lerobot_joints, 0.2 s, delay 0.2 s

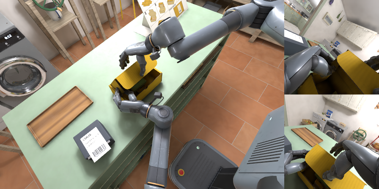R joints 72 53 -68 113 50 -58 74, 605 19 179, 5 27 -96, 96 24 12, 69, tips 17 2 124, 27 88 124, 6 88 124, -16 88 121. L joints 21 36 -55 104 -50 -74 172, 607 105 112, 92 -36 -17, -38 -92 -12, 0, tips 19 -41 122, 24 -58 126, 6 -55 124, -13 -51 120. Torso joints 645. Base. Camera 289 252 646, 38 -31 -87, -74 -67 -8
{"right_j1.pos": 71.5, "right_j2.pos": 53.2, "right_j3.pos": -67.9, "right_j4.pos": 113.3, "right_j5.pos": 49.9, "right_j6.pos": -57.8, "right_j7.pos": 74.4, "right_grip.pos": 72, "right_thumb_x.pos": 17.0, "right_thumb_y.pos": 2.5, "right_thumb_z.pos": 123.5, "right_index_x.pos": 27.3, "right_index_y.pos": 87.6, "right_index_z.pos": 124.4, "right_middle_x.pos": 5.6, "right_middle_y.pos": 87.8, "right_middle_z.pos": 124.3, "right_ring_x.pos": -16.3, "right_ring_y.pos": 88.0, "right_ring_z.pos": 121.3, "left_j1.pos": 20.9, "left_j2.pos": 35.6, "left_j3.pos": -55.4, "left_j4.pos": 104.3, "left_j5.pos": -50.4, "left_j6.pos": -73.7, "left_j7.pos": 171.7, "left_grip.pos": 0, "left_thumb_x.pos": 19.1, "left_thumb_y.pos": -40.6, "left_thumb_z.pos": 122.2, "left_index_x.pos": 24.5, "left_index_y.pos": -58.1, "left_index_z.pos": 126.0, "left_middle_x.pos": 5.6, "left_middle_y.pos": -55.2, "left_middle_z.pos": 124.3, "left_ring_x.pos": -13.0, "left_ring_y.pos": -51.4, "left_ring_z.pos": 119.8, "t1.pos": 645.1, "forward.pos": 0.0, "left.pos": 0.0, "turn_left.pos": 0.0}

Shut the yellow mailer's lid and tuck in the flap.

{"right_j1.pos": 77.6, "right_j2.pos": 46.0, "right_j3.pos": -72.6, "right_j4.pos": 107.3, "right_j5.pos": 49.1, "right_j6.pos": -71.2, "right_j7.pos": 74.6, "right_grip.pos": 49, "right_thumb_x.pos": 16.8, "right_thumb_y.pos": 9.3, "right_thumb_z.pos": 123.4, "right_index_x.pos": 27.1, "right_index_y.pos": 81.5, "right_index_z.pos": 124.4, "right_middle_x.pos": 5.6, "right_middle_y.pos": 85.1, "right_middle_z.pos": 124.8, "right_ring_x.pos": -15.1, "right_ring_y.pos": 80.1, "right_ring_z.pos": 121.3, "left_j1.pos": 20.9, "left_j2.pos": 35.6, "left_j3.pos": -55.7, "left_j4.pos": 103.6, "left_j5.pos": -49.4, "left_j6.pos": -72.9, "left_j7.pos": 171.4, "left_grip.pos": 0, "left_thumb_x.pos": 22.5, "left_thumb_y.pos": -57.9, "left_thumb_z.pos": 115.1, "left_index_x.pos": 23.2, "left_index_y.pos": -41.7, "left_index_z.pos": 119.8, "left_middle_x.pos": 5.6, "left_middle_y.pos": -49.3, "left_middle_z.pos": 121.2, "left_ring_x.pos": -13.1, "left_ring_y.pos": -52.2, "left_ring_z.pos": 120.0, "t1.pos": 644.5, "forward.pos": 0.0, "left.pos": 0.0, "turn_left.pos": 0.0}
